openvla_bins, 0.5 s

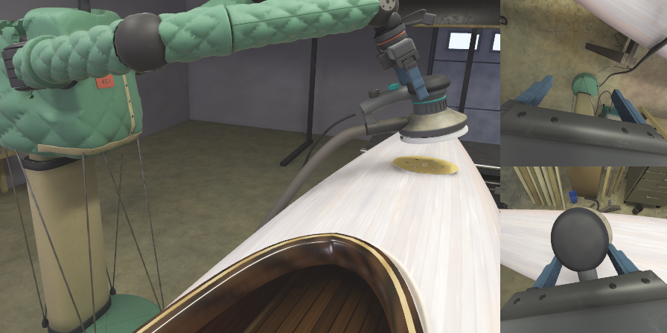R 375 -172 993, 48 85 23, -3 28 -96, 83. L 123 -431 1341, -1 94 33, -41 30 -86, 110. Camera 1461, 1 -94 -33

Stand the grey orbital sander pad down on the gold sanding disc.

139 152 153 127 127 128 170 128 128 128 128 128 128 255
